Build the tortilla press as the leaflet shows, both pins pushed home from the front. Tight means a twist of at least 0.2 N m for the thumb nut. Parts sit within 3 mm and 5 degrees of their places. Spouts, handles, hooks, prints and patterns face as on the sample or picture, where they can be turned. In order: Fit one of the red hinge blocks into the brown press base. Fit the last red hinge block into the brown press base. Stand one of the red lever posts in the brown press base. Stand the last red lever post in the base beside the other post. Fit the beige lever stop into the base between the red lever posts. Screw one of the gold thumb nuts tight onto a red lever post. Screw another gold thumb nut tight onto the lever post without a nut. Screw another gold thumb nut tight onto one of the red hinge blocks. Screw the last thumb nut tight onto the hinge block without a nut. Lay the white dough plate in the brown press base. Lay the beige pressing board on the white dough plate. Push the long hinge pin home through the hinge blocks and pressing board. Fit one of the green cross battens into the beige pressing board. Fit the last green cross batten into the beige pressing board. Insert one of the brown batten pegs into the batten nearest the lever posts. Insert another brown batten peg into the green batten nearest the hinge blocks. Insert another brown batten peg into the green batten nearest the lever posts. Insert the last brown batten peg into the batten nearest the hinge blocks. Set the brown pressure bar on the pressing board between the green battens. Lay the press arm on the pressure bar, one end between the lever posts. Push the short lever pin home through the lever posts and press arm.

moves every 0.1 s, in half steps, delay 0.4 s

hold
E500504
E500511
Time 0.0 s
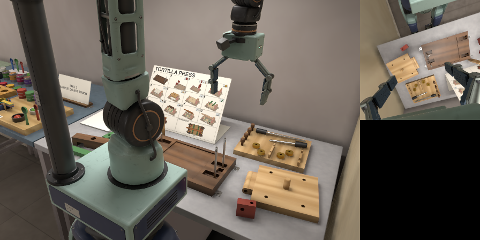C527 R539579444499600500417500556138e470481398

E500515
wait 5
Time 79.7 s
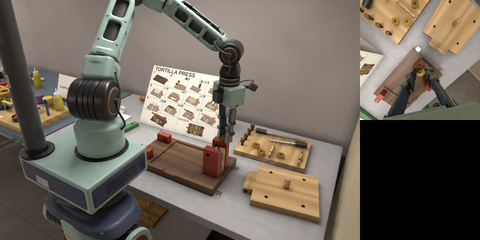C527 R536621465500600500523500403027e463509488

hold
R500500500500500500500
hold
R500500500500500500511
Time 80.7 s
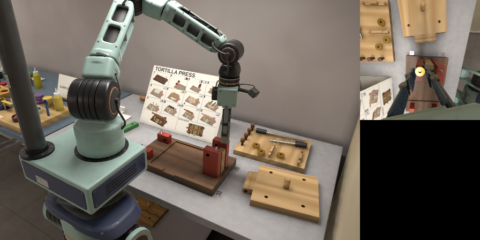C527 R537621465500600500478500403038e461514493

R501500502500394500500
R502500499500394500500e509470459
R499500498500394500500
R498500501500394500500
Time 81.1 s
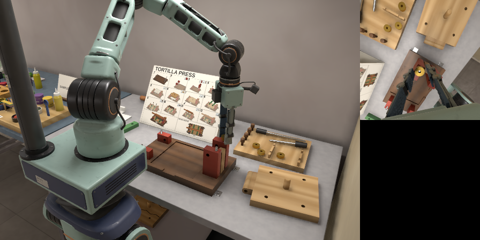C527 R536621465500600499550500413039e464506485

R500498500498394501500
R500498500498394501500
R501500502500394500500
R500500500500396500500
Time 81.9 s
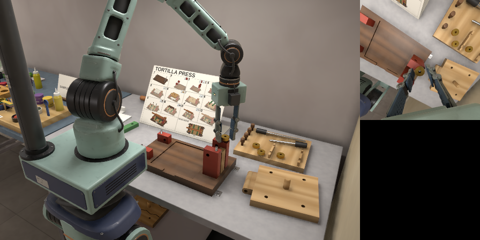C527 R537621465500600499589500546039e469495466

R500500500500396500500e508494479
R500500500500394500500
R500500500498394501500
R500500500498396501500
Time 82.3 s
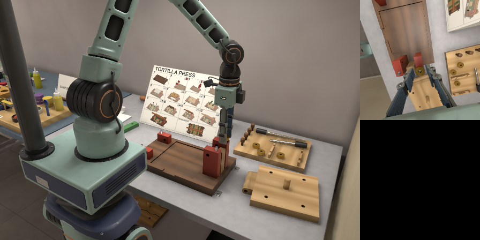C527 R537621465500600499519501598039e471493459

R500500500500394500500
R500500500500392500500
R500500500500396500500
R500500500500394500500
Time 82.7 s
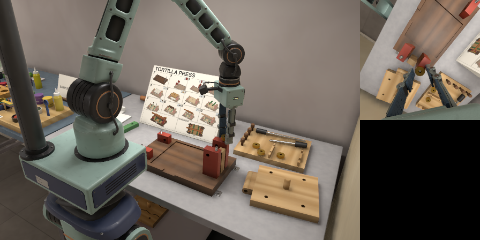C527 R537621465500600499451501587039e473491454

R500500500498394501500
R500500500498396501500
R500500500500394500500
R500500500500394500500
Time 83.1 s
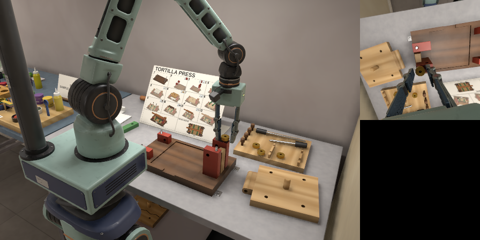C527 R537621465500600500403500524039e475490449

R500500500500394500500
R500500500500402500500
R500498500500438500500
R500498500500480500500
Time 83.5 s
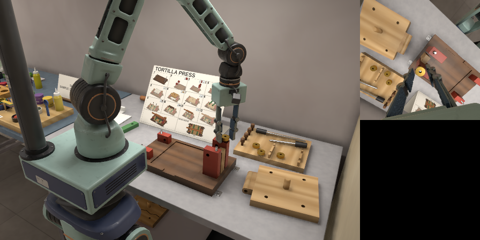C527 R536621465500600500422500438039e477490444

R500500500
hold
R500500500500502500480
R500500500500504500500
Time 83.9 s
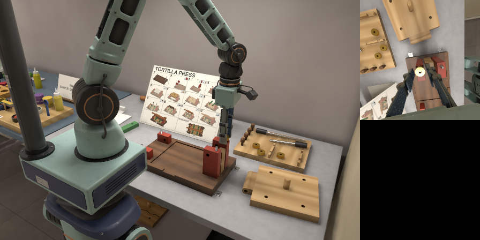C527 R537621465500600500459500409039e478490442

R500500500500514500500
R500500500500550500500
R500500500500588500500
R500500500500604500500e490500525
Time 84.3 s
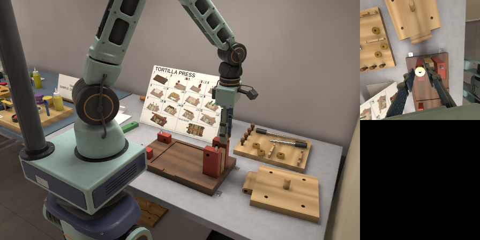C527 R536621465500600500456500410029e478490442

R500500500500606500500
R500500500500604500500
R500500500502608499500
R501500502502608499500
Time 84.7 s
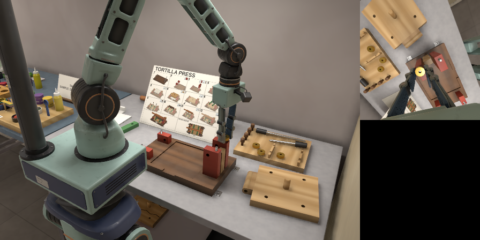C527 R536621465500600500411500455028e477490445

R501500502500606500500
R501500502500608500500
R501500502502608499500
R503500501502608499500
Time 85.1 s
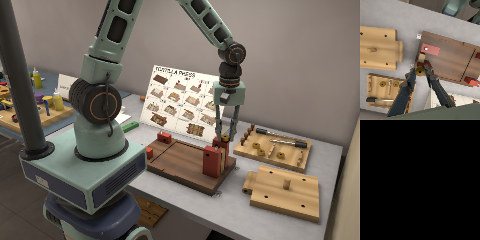C527 R536621465500600500403500524028e475491450

R503500501502606499500
R502500499502608499500
R502502499502608499500e487508532
R502502499502606499500
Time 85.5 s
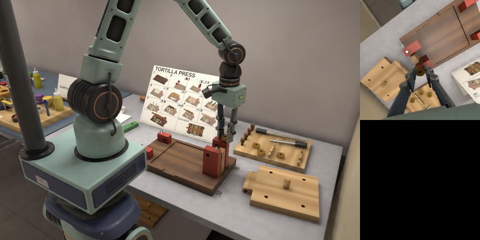C527 R536621465499600500450500587028e473491454

R502502499501606497500
R502502499501608497500
R502502499502606499500
R502502499502608499500
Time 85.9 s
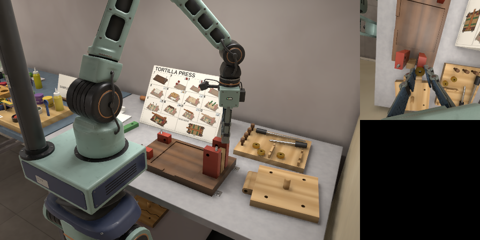C527 R536621465499600500529500596028e471493461

R502502499502608499500
R502502499499608498500
R501502497499606498500
R501502497501606497500
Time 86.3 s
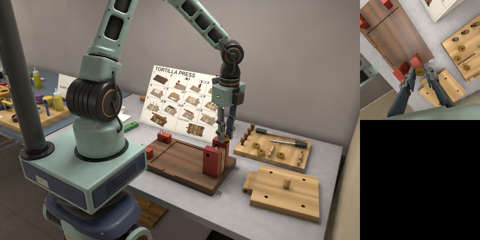C527 R536621465499600500590501544028e469496468

R501502497499606498500e483530548
R501502497499606498500
R499502498499608498500
R499502498500606500500
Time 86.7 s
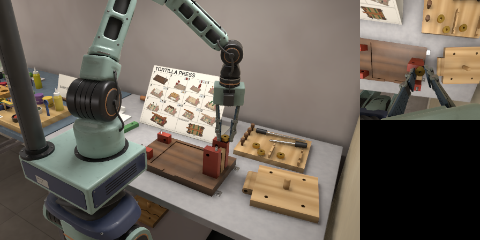C527 R536621465500600500594500465028e466500476

R499502498500606500500
R499502498499608498500
R499502498500600500500
R499502498500560500500
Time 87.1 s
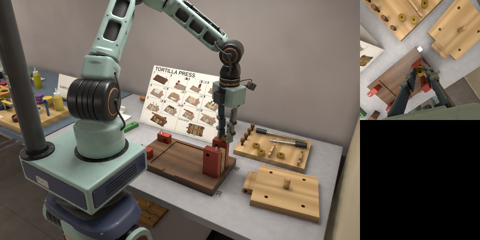C527 R537621465500600500539500408028e464507486

R499502498500522500500
hold
hold
R500502500500494500510
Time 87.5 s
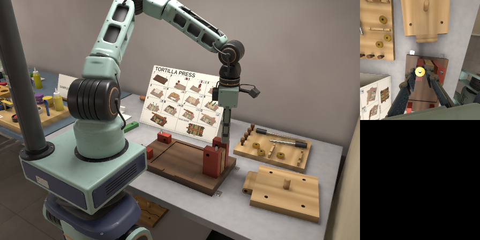C527 R537621465500600500473500404028e462514493

R500502500500484500500e500500500
R500500500500450500500
R500500500500414500500
R500500500500396500500
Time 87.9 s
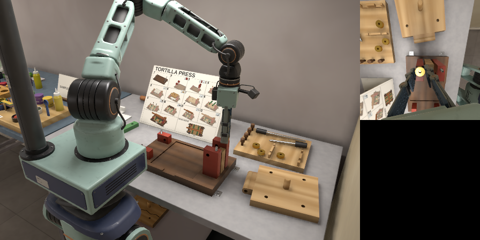C527 R537622465500600500473500404031e462514493

R500500500500394500500
R500498500498394501500
R500498500498392501500
R500500500500394500500
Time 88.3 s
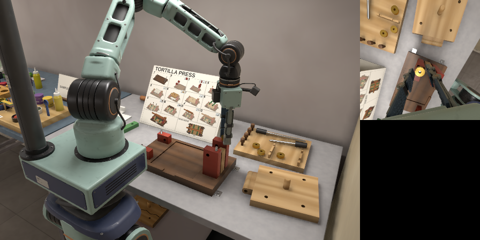C527 R537622465500600500528500404038e463509488

R500500500500394500500
R500500500500394500500
R500500500500394500500e510478463
R500500500500394500500
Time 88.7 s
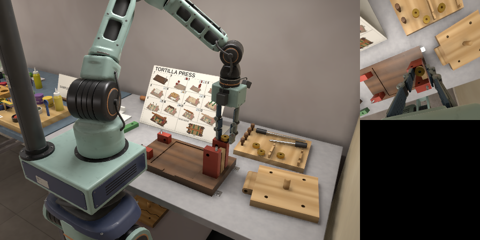C527 R537622465500600500593500463038e466501478

R500500500500392500500
R500498500500394500500
R500498500500396500500
R500500500500392500500
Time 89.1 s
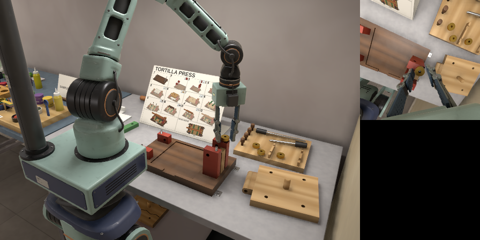C527 R536622465500600500595500533038e468496469

R500500500500396500500
R500500500498396501500
R500500500498396501500
R500500500500396500500
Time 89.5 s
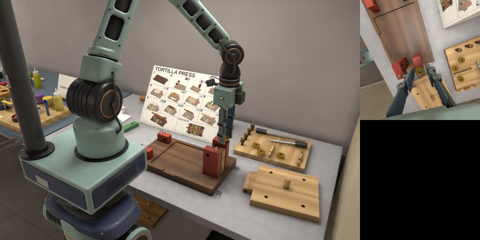C527 R537622465500600500531500595038e471493461

R500500500500394500500
R500500500500396500500
R500500500500394500500
R500500500500392500500e505498485
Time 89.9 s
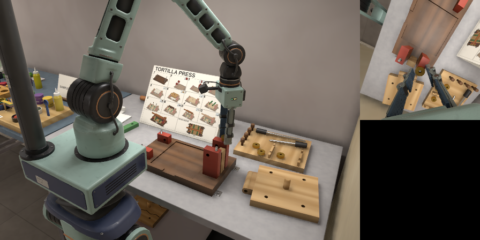C527 R537622465500600500454500589038e473492455

R500500500500394500500
R498500501500394500500
R500500500499396498500
R500500500499394498500
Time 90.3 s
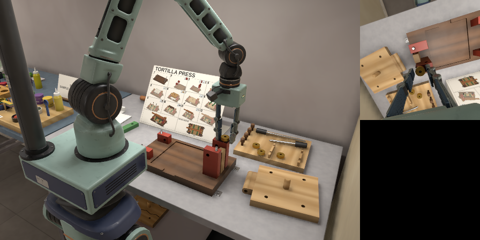C527 R537622465500600500407500537038e475491450

R500500500498394501500
R500500500498392501500
R500500500500402500500
R500500500500438500500
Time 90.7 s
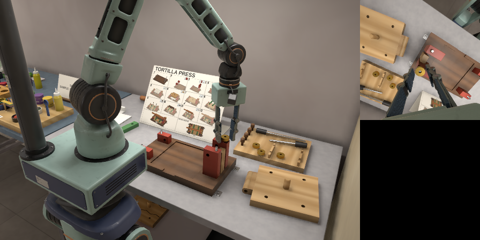C527 R536622465500600500414500449038e476490446

hold
hold
hold
R500500500500504500481
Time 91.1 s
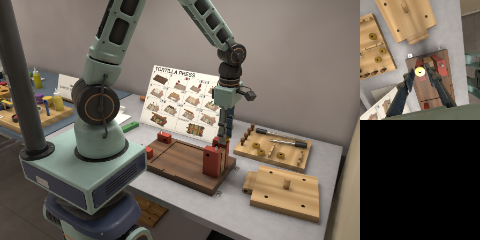C527 R536622465500600499456499410038e478490443

R500500500500514500500
R500500500502550499500
R500500500502588499500
R500500500500604500500
